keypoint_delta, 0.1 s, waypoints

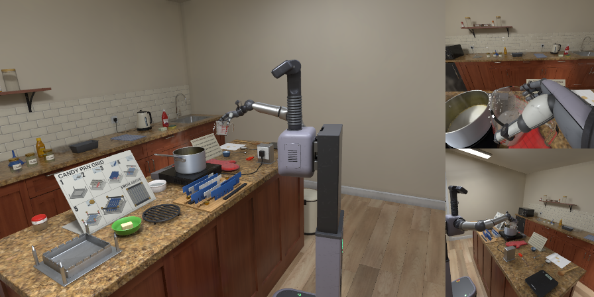R -22 342 1935, -65 64 -41, -55 -2 83, 81, tips 13 -11 103, 18 90 103, 2 87 106, -11 83 104. Base. Camera 657, -2 26 97, 100 8 0

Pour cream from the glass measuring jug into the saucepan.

R500498497495500509505500495t501531504i499478504m501491501r501495501 B456518422
